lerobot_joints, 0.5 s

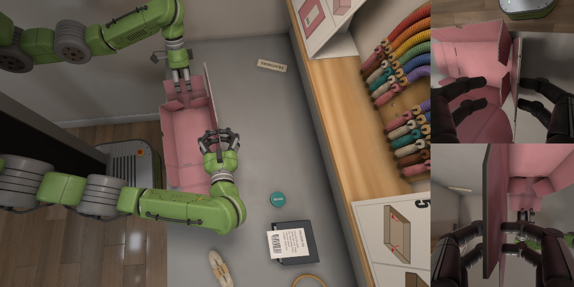R joints 16 31 20 50 122 -133 -128, 623 -111 196, 6 94 -32, -100 4 -6, 0, tips 19 -10 128, 18 6 124, -18 6 126, -18 -10 127. L joints 3 -9 83 32 75 -133 -36, 532 119 121, 1 -42 -91, -1 91 -42, 44, tips 19 30 130, 18 -30 130, -18 -30 130, -18 31 130. Torso joints 651. Base. Camera 595 -369 799, 3 35 -94, 99 -14 -2
{"right_j1.pos": 15.9, "right_j2.pos": 31.4, "right_j3.pos": 20.0, "right_j4.pos": 49.6, "right_j5.pos": 122.0, "right_j6.pos": -132.8, "right_j7.pos": -128.1, "right_grip.pos": 0, "right_thumb_x.pos": 19.1, "right_thumb_y.pos": -9.7, "right_thumb_z.pos": 128.3, "right_index_x.pos": 18.4, "right_index_y.pos": 5.5, "right_index_z.pos": 124.3, "right_middle_x.pos": -18.4, "right_middle_y.pos": 5.8, "right_middle_z.pos": 125.7, "right_ring_x.pos": -18.4, "right_ring_y.pos": -9.8, "right_ring_z.pos": 126.7, "left_j1.pos": 3.4, "left_j2.pos": -9.3, "left_j3.pos": 83.4, "left_j4.pos": 32.2, "left_j5.pos": 74.9, "left_j6.pos": -133.4, "left_j7.pos": -36.1, "left_grip.pos": 35, "left_thumb_x.pos": 18.7, "left_thumb_y.pos": 30.3, "left_thumb_z.pos": 130.2, "left_index_x.pos": 18.4, "left_index_y.pos": -30.1, "left_index_z.pos": 130.1, "left_middle_x.pos": -18.4, "left_middle_y.pos": -30.1, "left_middle_z.pos": 130.1, "left_ring_x.pos": -18.4, "left_ring_y.pos": 30.9, "left_ring_z.pos": 130.4, "t1.pos": 650.9, "forward.pos": 0.0, "left.pos": 0.0, "turn_left.pos": 0.0}

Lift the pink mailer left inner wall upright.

{"right_j1.pos": 15.8, "right_j2.pos": 31.2, "right_j3.pos": 19.7, "right_j4.pos": 49.5, "right_j5.pos": 121.5, "right_j6.pos": -132.6, "right_j7.pos": -128.5, "right_grip.pos": 0, "right_thumb_x.pos": 19.0, "right_thumb_y.pos": -3.7, "right_thumb_z.pos": 124.4, "right_index_x.pos": 18.4, "right_index_y.pos": -6.3, "right_index_z.pos": 115.7, "right_middle_x.pos": -18.4, "right_middle_y.pos": -3.2, "right_middle_z.pos": 121.7, "right_ring_x.pos": -18.4, "right_ring_y.pos": 6.2, "right_ring_z.pos": 115.7, "left_j1.pos": -7.6, "left_j2.pos": -6.8, "left_j3.pos": 82.2, "left_j4.pos": 31.7, "left_j5.pos": 68.2, "left_j6.pos": -128.8, "left_j7.pos": -29.4, "left_grip.pos": 35, "left_thumb_x.pos": 19.2, "left_thumb_y.pos": 30.0, "left_thumb_z.pos": 129.9, "left_index_x.pos": 18.4, "left_index_y.pos": -30.3, "left_index_z.pos": 130.2, "left_middle_x.pos": -18.4, "left_middle_y.pos": -30.4, "left_middle_z.pos": 130.2, "left_ring_x.pos": -18.4, "left_ring_y.pos": 30.4, "left_ring_z.pos": 130.1, "t1.pos": 650.5, "forward.pos": 0.1, "left.pos": 0.0, "turn_left.pos": 0.0}
